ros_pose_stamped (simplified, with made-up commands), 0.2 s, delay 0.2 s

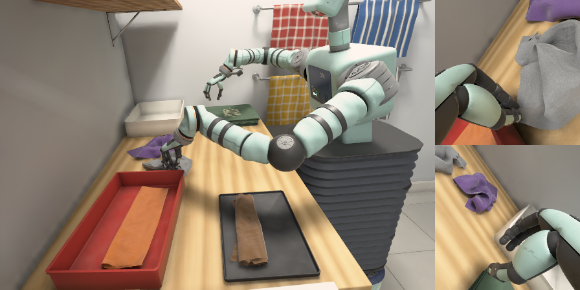R 497 -275 955, 9 0 -100, 98 20 8, 28, tips 12 19 104, 18 60 105, 4 60 105. L 658 133 836, 0 0 -100, -97 23 0, 0, tips 11 -30 105, 15 -43 105, 4 -41 105. Base. Camera 527 884 1258, -3 -90 -43, -100 5 -5
right_pose: {position: {x: 0.4967, y: -0.2750, z: 0.9552}, orientation: {x: 0.631, y: 0.774, z: 0.026, w: 0.034}}
right_gripper: {position: 0.0285}
right_thumb: {thumb_x: 0.0124, thumb_y: 0.0188, thumb_z: 0.1044}
right_index: {index_x: 0.0177, index_y: 0.0598, index_z: 0.1053}
right_middle: {middle_x: 0.0038, middle_y: 0.0600, middle_z: 0.1052}
left_pose: {position: {x: 0.6584, y: 0.1330, z: 0.8360}, orientation: {x: -0.621, y: 0.784, z: 0.000, w: 0.001}}
left_gripper: {position: 0.0000}
left_thumb: {thumb_x: 0.0111, thumb_y: -0.0305, thumb_z: 0.1049}
left_index: {index_x: 0.0148, index_y: -0.0428, index_z: 0.1055}
left_middle: {middle_x: 0.0036, middle_y: -0.0414, middle_z: 0.1052}
base: {forward: 0.0000, left: 0.0000, turn_left: 0.000}

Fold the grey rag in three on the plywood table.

right_pose: {position: {x: 0.4967, y: -0.2750, z: 0.9551}, orientation: {x: 0.631, y: 0.774, z: 0.026, w: 0.034}}
right_thumb: {thumb_x: 0.0125, thumb_y: 0.0186, thumb_z: 0.1044}
left_pose: {position: {x: 0.6561, y: 0.1329, z: 0.8402}, orientation: {x: -0.620, y: 0.784, z: -0.001, w: 0.002}}
left_thumb: {thumb_x: 0.0145, thumb_y: -0.0503, thumb_z: 0.0972}
left_index: {index_x: 0.0165, index_y: -0.0290, index_z: 0.0997}
left_middle: {middle_x: 0.0034, middle_y: -0.0362, middle_z: 0.1024}
base: {forward: 0.0000, left: -0.0001, turn_left: 0.000}
